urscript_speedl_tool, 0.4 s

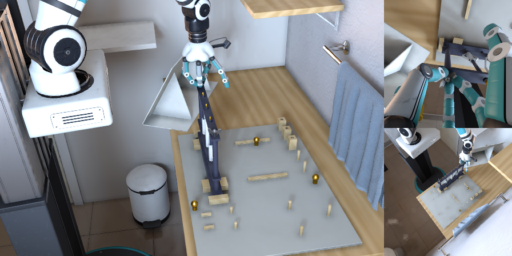R -9 644 1246, 0 100 0, -61 0 -79, 10, tips 0 -13 145, 89 -29 145, 8 10 146, -6 12 146, -90 -29 145. Camera 1635, -3 55 83, 100 6 0

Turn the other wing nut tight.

speedl(in_tool([0.000, 0.001, 0.000, 0.00, 0.00, -0.25]), a=5)
rq_move(234)
set_thumb([0.000, -0.020, 0.007])
set_index([0.000, 0.000, 0.000])
set_middle([0.013, 0.013, 0.008])
set_ring([-0.006, 0.021, 0.007])
set_little([0.000, 0.000, 0.000])
